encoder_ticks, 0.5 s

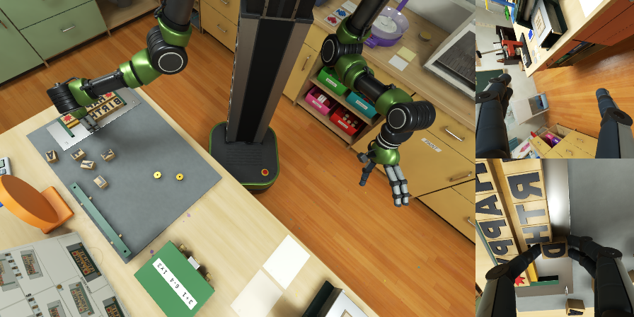R joints 72 14 62 -41 -64 -101, 168 -700 34, -1 1 -100, 73 68 0, 38, tips 0 -28 145, 12 26 147, -12 27 147. L joints 10 -12 124 0 -100 -1, 495 294 251, 77 14 -62, -61 -9 -78, 126, tips 0 75 145, 12 -74 147, -12 -74 147. Torso joints 766. Base. Camera 679 -203 869, -41 10 -91, 2 99 10
2867,2211,2757,1584,1316,904,38,0,-28,145,12,26,147,-12,27,147,2164,1909,3460,2043,909,2039,126,0,75,145,12,-74,147,-12,-74,147,766,0,0,2048

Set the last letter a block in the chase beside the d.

2866,2207,2762,1580,1317,907,45,0,-31,145,12,31,147,-12,31,147,2164,1909,3460,2044,909,2039,126,0,75,145,12,-74,147,-12,-74,147,766,0,0,2048
